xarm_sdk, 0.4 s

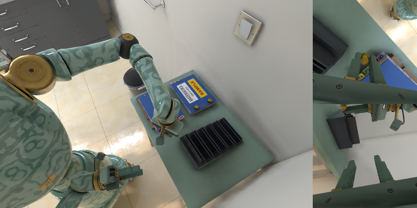R 401 207 129, 70 71 2, -8 5 100, 40. L 411 398 96, 0 0 -100, -100 -3 0, 18. Base. Camera 558 186 750, -35 40 -85, 83 55 -8
right.set_servo_cartesian([401.4, 206.8, 129.1, 88.6, 5.4, 135.0])
right.set_gripper_position(311)
left.set_servo_cartesian([411.4, 398.1, 96.2, -180.0, 0.0, -88.1])
left.set_gripper_position(141)
base.move(0.0, 0.0, 0.0)

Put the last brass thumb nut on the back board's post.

right.set_servo_cartesian([401.7, 206.7, 129.0, 88.6, 5.4, 135.1])
left.set_servo_cartesian([411.5, 398.0, 96.5, -180.0, 0.0, -88.3])
left.set_gripper_position(0)
base.move(-12.3, 5.6, 4.0)
